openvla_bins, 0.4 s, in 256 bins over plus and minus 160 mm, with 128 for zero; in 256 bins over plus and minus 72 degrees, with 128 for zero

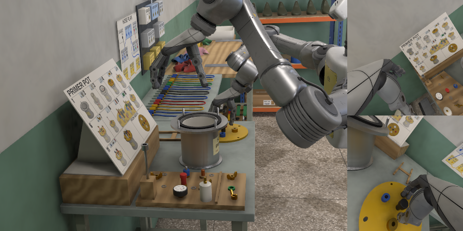R 202 28 1789, 6 94 33, -98 0 18, 45, tips 14 20 134, 26 81 136, 7 82 136, -11 43 71. L 19 -86 1130, 6 94 34, 98 0 -18, 104, tips 9 10 133, 25 -112 135, 6 -113 135, -11 -113 131. Base. Camera 687, -6 -94 -34

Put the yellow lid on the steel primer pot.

128 128 128 128 128 128 80 129 133 128 128 122 128 128 123 128 128 128 128 128 128 128 128 128 128 255 128 128 128 128 128 128 128 128 128 128 128 128 128 128 128
